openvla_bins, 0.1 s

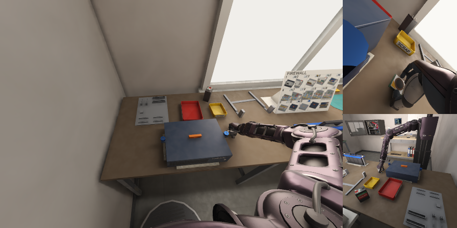R 389 124 778, 0 67 74, 7 -74 67, 20, tips 13 16 91, 14 61 92, 6 36 60, -8 34 53, -18 33 48. Base. Head -12 48. Camera 662, 0 -67 -74

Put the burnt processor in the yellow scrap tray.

128 127 127 128 128 128 17 127 129 128 128 128 128 128 128 128 128 128 128 128 128 128 128 128 128 128 128
